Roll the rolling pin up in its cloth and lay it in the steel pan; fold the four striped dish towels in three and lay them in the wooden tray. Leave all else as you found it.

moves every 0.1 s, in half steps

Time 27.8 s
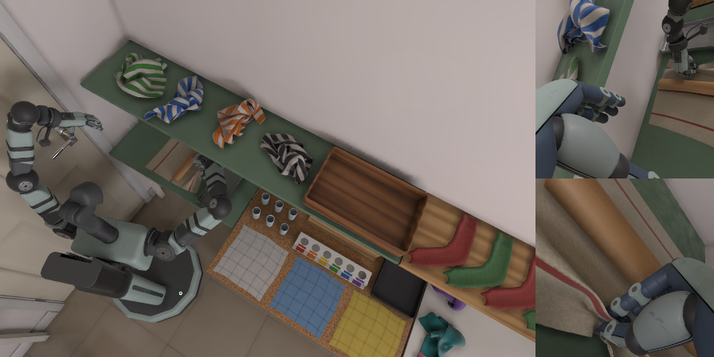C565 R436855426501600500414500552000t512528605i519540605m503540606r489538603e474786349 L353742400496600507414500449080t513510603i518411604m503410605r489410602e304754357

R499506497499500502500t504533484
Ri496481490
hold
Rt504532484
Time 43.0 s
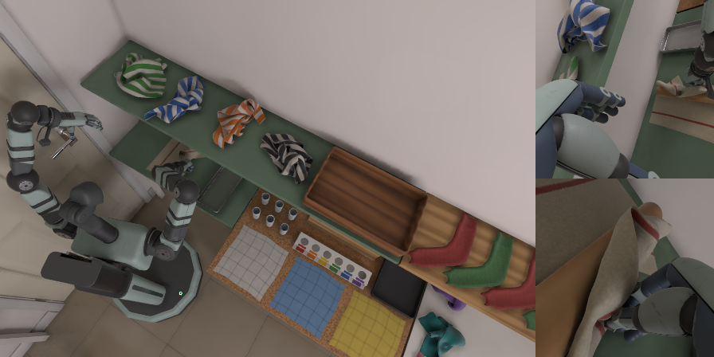C565 R419853420500600500544500590000t512537605i517543606m502541605r490538603e444766355 L353742400496600507414500449080t513510603i518411604m503410605r489410602e304755357

R497458489
R491460488500494500500m503491495
R486464488500490500500
R484464487500490500500
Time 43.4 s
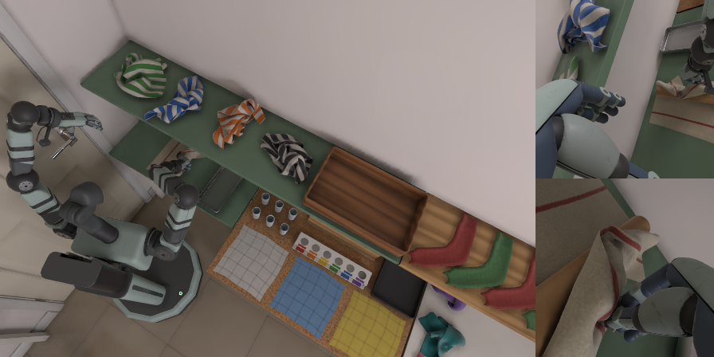C565 R417845418500600500540500592000t512537605i517543606m502541605r490538603e445764350 L353742400496600507414500449080t513510603i518411604m503410605r489410602e304755357

R484468487500490500500
R490478493
R496490495
hold
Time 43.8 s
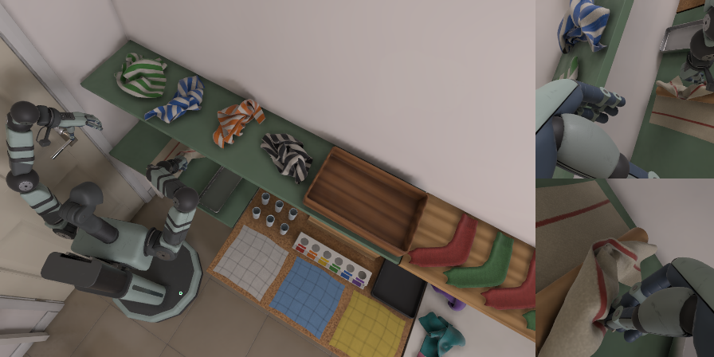C565 R415840417500600500536500593000t512537605i517543606m502541605r490538603e445762346 L353742400496600507414500449080t513510603i518411604m503410605r489410602e304755357

hold
R501500498
hold
R501502498
hold
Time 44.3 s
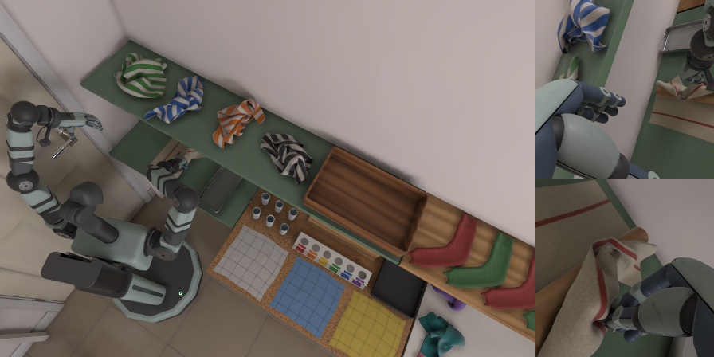C565 R416841417500600500536500593000t512537605i517543606m502541605r490538603e445762346 L353742400496600507414500449080t513510603i518411604m503410605r489410602e304755357

hold
hold
R486490492
R473482488
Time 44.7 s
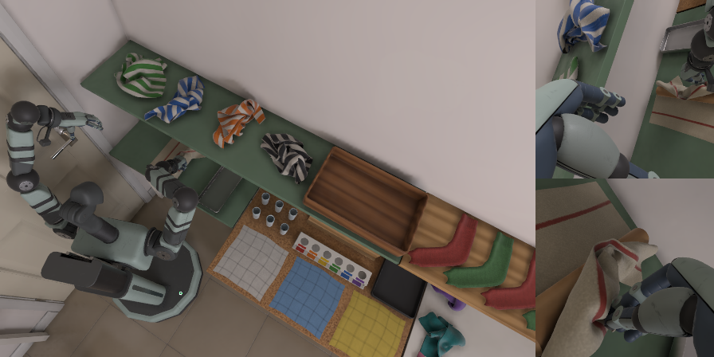C565 R414840416500600500536500593000t512537605i517543606m502541605r490538603e444762346 L353742400496600507414500449080t513510603i518411604m503410605r489410602e304755357

R465478486
R463480485
R463488489
R460500494
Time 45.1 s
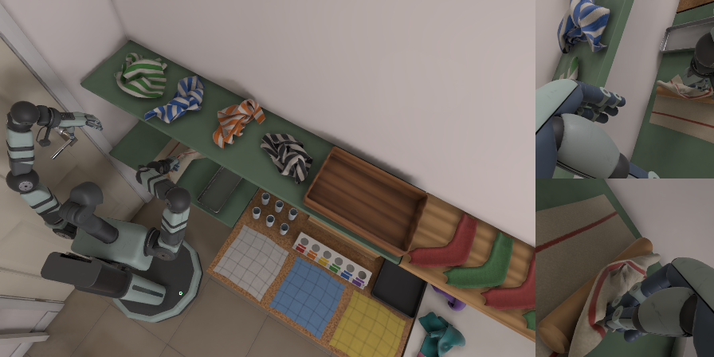C565 R407837414500600500536500593000t512537605i517543606m502541605r490538603e439759345 L353742400496600507414500449080t513510603i518411604m503410605r489410602e304755357

R459506496
R459508496
R459510496
R461512497
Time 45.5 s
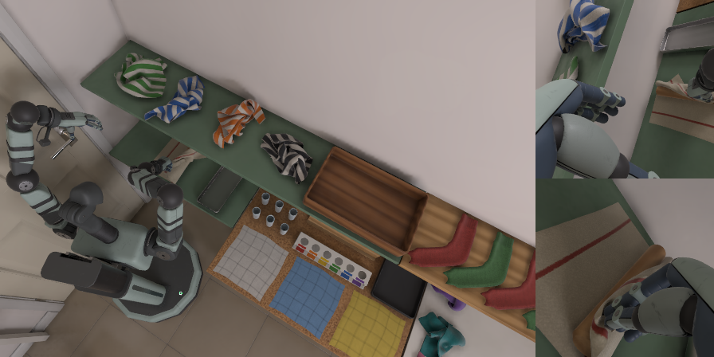C565 R397839413500600500536500593000t512537605i517543606m502541605r490538603e432759348 L353742400496600507414500449080t513510603i518411604m503410605r489410602e304755357

R465518502
R469524506
R471528507e476514532
R472528505
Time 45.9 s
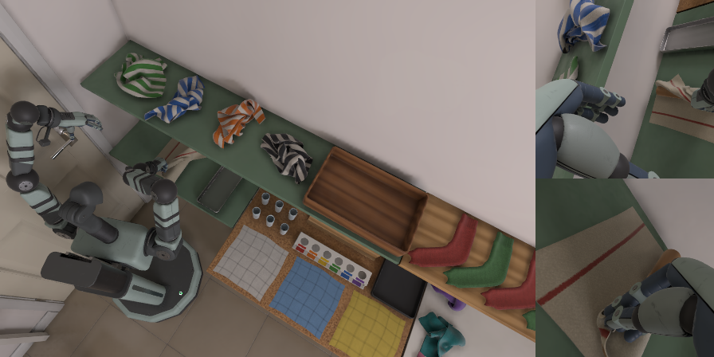C565 R391843415500600500536500593000t512537605i517543606m502541605r490538603e425760353 L353742400496600507414500449080t513510603i518411604m503410605r489410602e304755357

R475530505
R478532507
R481536506
R486534506
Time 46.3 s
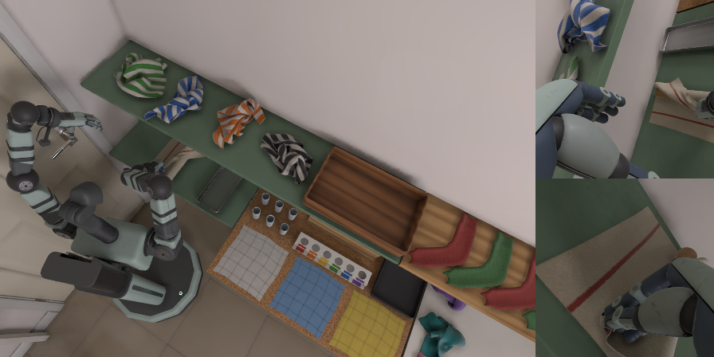C565 R386851416500600500536500593000t512538605i517543606m502541605r490538603e420763358 L353742400496600507414500449080t513510603i518411604m503410605r489410602e304755357

R492520502
R498508499
hold
hold
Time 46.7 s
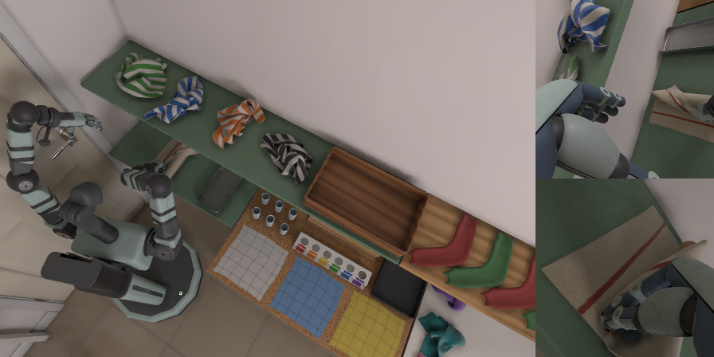C565 R385853417500600500536500593000t512538605i517543606m502541605r490538603e418764360 L353742400496600507414500449080t513510603i518411604m503410605r489410602e304755357

hold
hold
R501498498
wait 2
Rt505533483i498480490
Rt503521490i499489495m502497497r499505500
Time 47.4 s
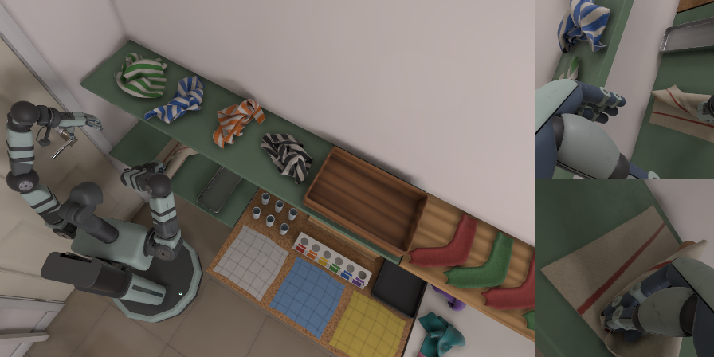C565 R385853417500600500536500593000t512537605i518543606m502541605r490538603e418764360 L353742400496600507414500449080t513510603i518411604m503410605r489410602e304755357

Rt502499498i500504499m501508500r499512500
Rt501485499i500514500m502513500r500514500
Rt501482500i500516500m501515500r500514500
Rt501483500i500512499m501511500r501509500
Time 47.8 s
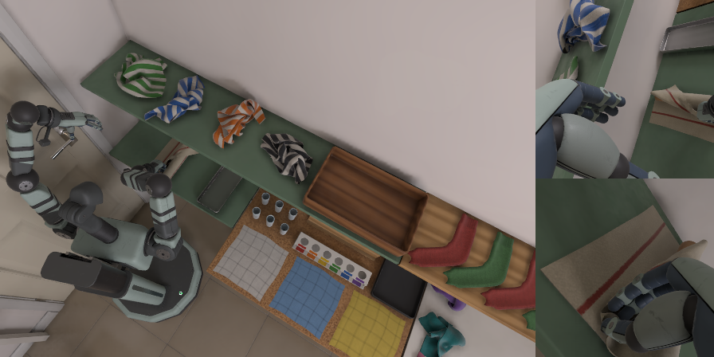C565 R385853417500600500536500593013t513528604i518554606m503553605r489552602e418764360 L353742400496600507414500449080t513510603i518411604m503410605r489410602e304755357

Rt500493500i500503499m500505500
Rt500499500i500499500m500501500
Rr500501500
hold
hold
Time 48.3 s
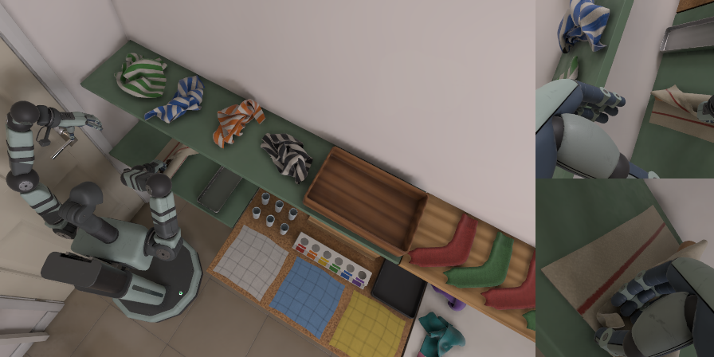C565 R385853417500600500536500593023t513521604i518557605m503558605r490557602e418764360 L353742400496600507414500449080t513510603i518411604m503410605r489410602e304755357

R500480500
R498460504
R502452505
R508456506
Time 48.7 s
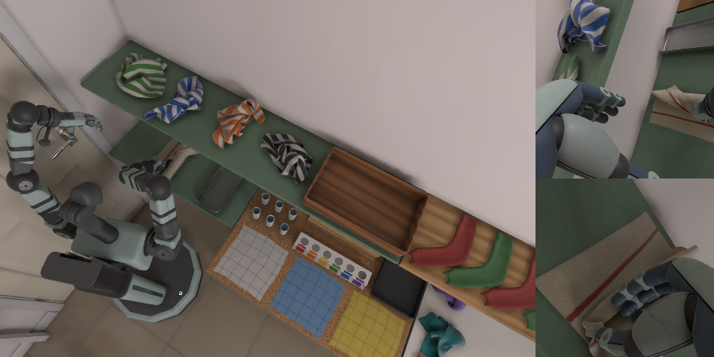C565 R385848417500600500536500593023t513522604i518557606m503558605r490557602e419762357 L353742400496600507414500449080t513510603i518411604m503410605r489410602e304755357

R517462511
R526466514
R533468515
R531470514
